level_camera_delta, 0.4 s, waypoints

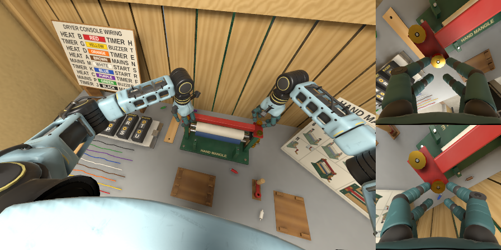R 341 532 374, 0 100 0, -66 0 75, 28, tips 18 -22 131, 19 22 131, -19 19 130, -19 -19 130. L -20 532 375, 0 100 0, 66 0 -75, 27, tips 18 22 131, 19 -22 131, -19 -17 129, -19 17 129. Base. Camera 1549, 0 84 55, 100 0 0

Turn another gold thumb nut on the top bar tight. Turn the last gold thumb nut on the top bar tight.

R489500507501417500492t500504499i500494499m500496499r500504499 L511499494500417500480t500493499i500510498m500505499r500494499 B500500500
